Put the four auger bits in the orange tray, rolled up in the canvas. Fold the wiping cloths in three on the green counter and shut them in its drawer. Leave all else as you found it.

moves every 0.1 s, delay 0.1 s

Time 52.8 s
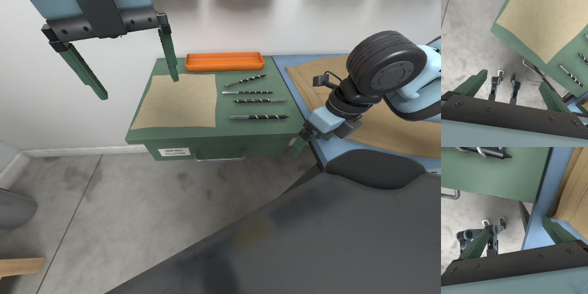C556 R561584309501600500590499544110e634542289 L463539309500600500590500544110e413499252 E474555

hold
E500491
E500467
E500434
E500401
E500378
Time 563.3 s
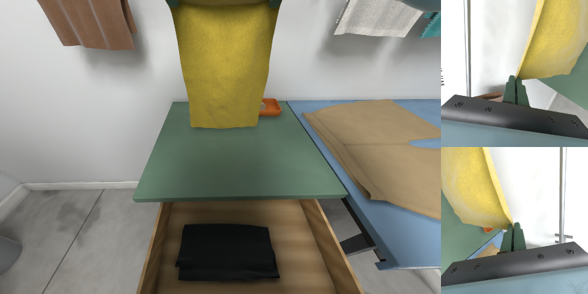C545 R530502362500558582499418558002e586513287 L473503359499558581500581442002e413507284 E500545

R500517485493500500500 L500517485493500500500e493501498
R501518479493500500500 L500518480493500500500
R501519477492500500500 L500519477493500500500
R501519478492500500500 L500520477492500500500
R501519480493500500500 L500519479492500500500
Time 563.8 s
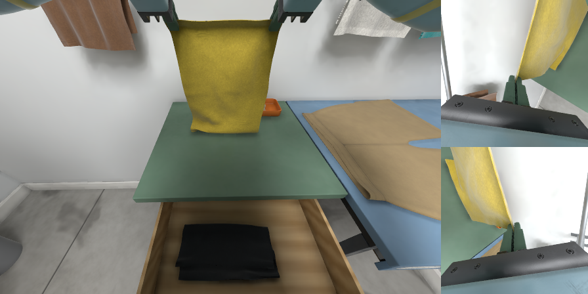C545 R530512352500568574500426568002e590516287 L473513350499568574500574432002e409509283 E500545

R501518481493501500500 L500517481493500500500
R501518481493501500500e506498497 L500517482493500500500
R500517481493500499500e509493494 L499518481493500500500
R500517481493499499500e507497496 L499518481493500500500
R500518481493500500500e508499496 L500518481493500500500
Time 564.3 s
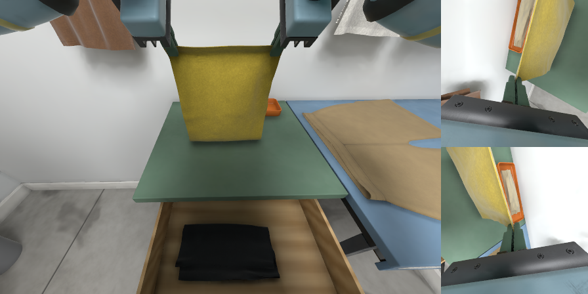C545 R530521343500575566500434575002e593516286 L473521340500576565501565424002e407511283 E500545

R501519482493500500500e508496495 L500518482493500500500
R501517481493500500500e508496495 L500518481493500500500
R500518480493500500500e507498496 L500519480493500501500
R501520480493500500500e507498495 L500520480492500501500e494500498
R501520480492500500500e507500497 L500520479492500500500e492495494
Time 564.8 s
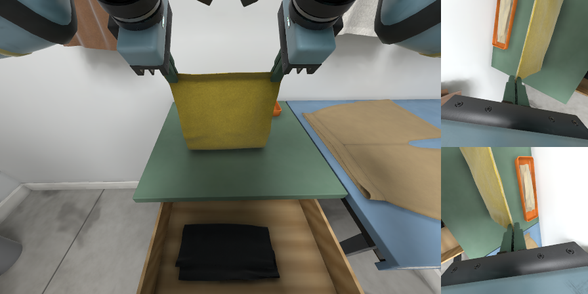C545 R530532331500583555500445583002e598515283 L474532329499584555500555416002e404514283 E500545

R501520478492500500500 L500520478492500500500e493498496
R501521478492500499500 L499520479492500500500
R501521480492500499500 L499521480492500500500
R500520481492500500500e504501498 L499520481492500500500
R500518482492500500500e505494495 L500518481492500500500
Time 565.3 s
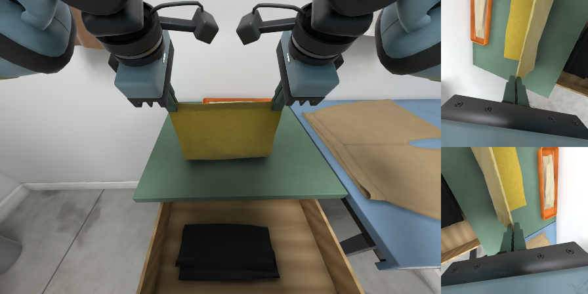C545 R530543320500591542500458591002e601517282 L473543317500591542500542409002e401516283 E500545

R501516483493500500500 L500517482492500500500e497499498
R501516484493500500500 L500516485493500500500e495495496
R501516485494500500500 L499515486494500500500e496498497
R501515486494500499500 L499515486494500500500
R500514487494500499500 L500515486494500500500
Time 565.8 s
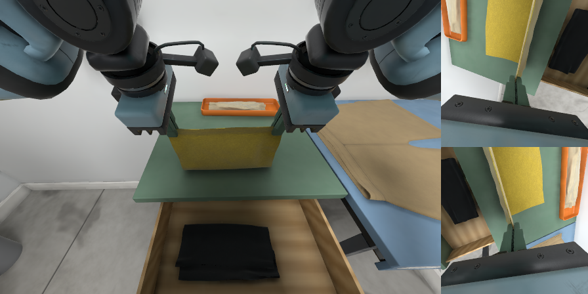C545 R530551312500595532500468595002e603518282 L473551309500595532501532405002e399516282 E500545

R500513488494500500500 L500514488494500501500
R501513489494500500500 L499513489494500501500
R501512491494500500500 L500511490494500500500
R500507494 L499507494
L499503498
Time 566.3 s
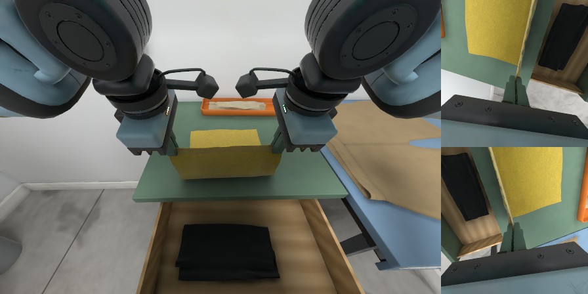C545 R530558306500598522500478598002e603522282 L474558303500598521500521402002e399520283 E500545

hold
hold
hold
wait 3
R501503504495500499500 L501503504495500500500
R501506507490500499500 L501506507491500500500
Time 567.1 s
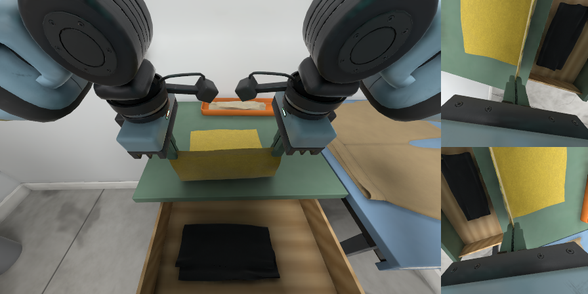C545 R530559306500598519499481598002e603522283 L474559303500598518501518402002e399521283 E500545

R501508510488500500500 L501508509489500501500
R501508510489500500500 L502508510489500501500
R501509510489500499500e494505504 L502509509489500500500
R501509510489500499500e493498503 L501509510490500500500e503505504
R500509511489500500500e493496503 L501509511489500500500e509507506
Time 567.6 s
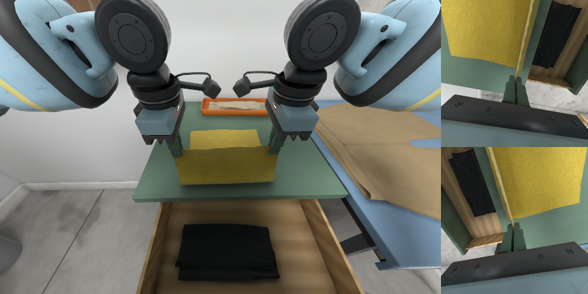C545 R531564311501600497499503600002e599526286 L474565308500600498501498400002e403525286 E500545

R500510512489500500500e491500504 L502510511488500500500e510509506
R501511512488500500500 L502512512488500500500e512505506
R500510513489500500500 L502510513489500500500e511499504
R501511512489500500500e486503507 L501511512489500500500e513501505
R501511511489500500500e484499507 L501511510489500500500
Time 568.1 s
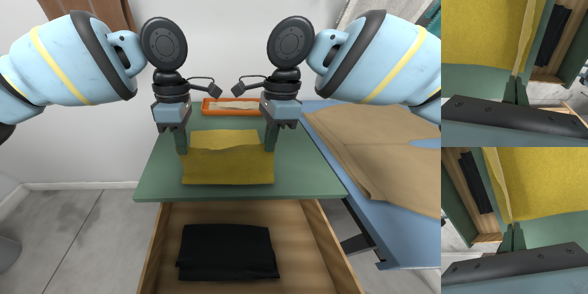C545 R531569317500598478499522598002e595526288 L475569313500598478501478402002e408526288 E500545

R500510510490500500500e487502505 L501511509491500500500
R500513509491500500500e486503505 L501512509492500500500e512506505
R500512509492500499500e486499505 L501512508492500500500e512500503
R501511508493500499500e486502505 L500511508493500500500
R500511506493500500500e488508505 L500510507493500500500
